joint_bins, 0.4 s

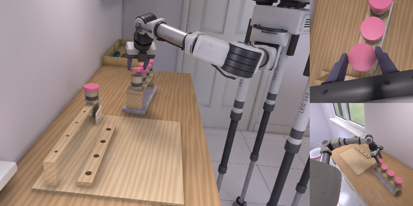R joints -30 97 81 109 67 68 28, 632 -308 198, -14 -50 -85, -96 27 0, 57. Torso joints 677. Base. Camera 1143 601 515, -51 -75 -42, -84 53 7

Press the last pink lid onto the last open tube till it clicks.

127 126 131 130 131 126 129 104 128 128 128 128
